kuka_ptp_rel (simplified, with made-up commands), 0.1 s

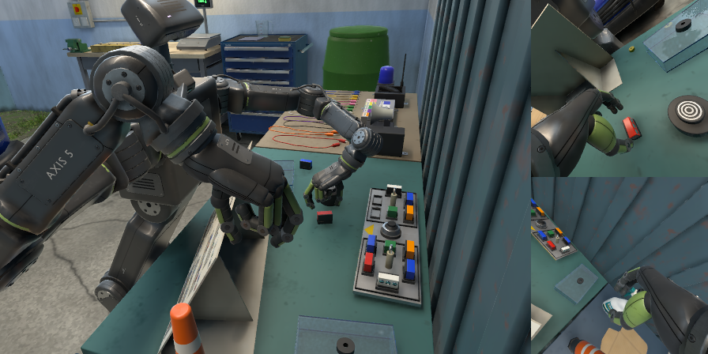R joints 108 82 -66 101 97 -94 7, 404 -418 382, 0 0 -100, 96 26 0, 35, tips 15 22 124, 24 72 125, 7 72 125, -10 40 66, -22 39 60. L joints 78 37 -89 87 115 -96 -110, 396 158 67, 0 0 -100, 94 33 0, 59, tips 15 -10 124, 24 -84 125, 6 -84 125, -10 -40 66, -21 -39 60. Torso joints 463. Base. Camera 543 -759 660, -30 83 -48, 95 31 -5

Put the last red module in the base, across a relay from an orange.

R: GRIP(35.7)
L: PTP_REL {A1 -0.90, A2 -0.20, A3 -0.15, A4 -0.48, A5 -0.65, A6 0.85, A7 -0.15}
L: GRIP(59.6)
